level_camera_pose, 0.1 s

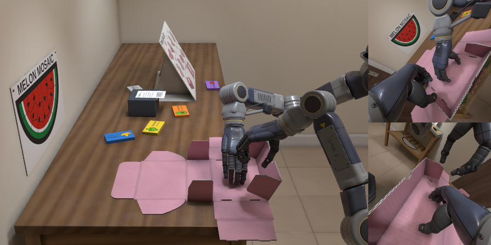R 159 667 1076, -2 100 -1, 0 -1 -100, 76, tips 15 2 124, 21 92 125, 4 93 125, -12 92 122, -28 94 108. L 190 570 980, -14 99 2, 89 13 -43, 33, tips 14 -23 124, 20 -71 125, 4 -71 125, -12 -72 122, -27 -75 110. Base. Camera 1464, 0 42 91, 100 1 0
R540667519498600499500499400076t500500500i500500500m500500500r500500500l500500500 L548642495486599502589513457033t500500500i500500500m500500500r500500500l500500500 B500500500

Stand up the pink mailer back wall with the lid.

R540671519500600500500500400074t501506501m499508502l500501500 L543642494486599502581513443035i501499500m500499500
